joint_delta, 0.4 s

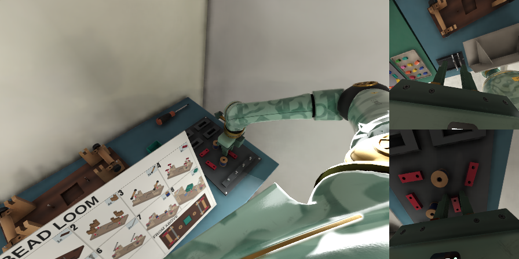R joints 50 65 -80 105 85 -78 51, 364 -350 15, 0 0 -100, 27 -96 0, 26. L joints 102 71 -87 125 145 -124 78, 343 312 310, -7 0 -100, -35 -94 2, 32. Torso joints 423. Base. Head -31 50. Camera 105 -39 610, 55 -32 -77, -51 -86 0

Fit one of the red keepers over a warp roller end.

R502501501501503497500474 B500500500 E500500
